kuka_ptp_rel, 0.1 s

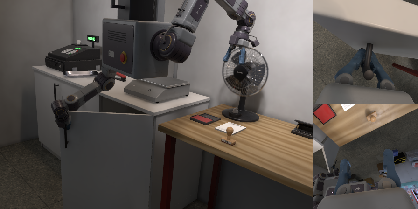R joints 159 1 3 100 5 -73 -2, 368 -217 716, -23 0 -97, 0 -100 0, 72. L joints 2 25 13 74 14 92 58, -165 419 269, 34 46 -82, 81 -59 0, 0. Torso joints 544. Base. Camera -586 -1011 866, 55 78 -29, 82 -56 6

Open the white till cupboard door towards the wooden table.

L: PTP_REL {A1 -1.76, A2 -0.38, A3 4.58, A4 0.49, A5 -0.62, A6 0.59, A7 -1.24}
